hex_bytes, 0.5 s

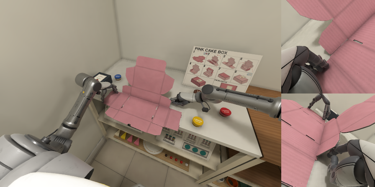R 243 572 482, -22 97 13, -82 -26 51, 0, tips 27 86 102, 31 119 131, 6 43 71, -11 40 63. L -221 557 563, 1 100 3, -60 3 -80, 104, tips 9 11 132, 25 -113 135, 6 -113 135, -11 -113 131. Base. Head 25 43. Camera 1433, 0 69 73, 100 0 0

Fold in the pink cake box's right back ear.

8067BC8237FC7F6815FFF8008008008068047F98008008008008008008048017FD8008008001BD8008008008008008007FE80C80B800800800800800800800800
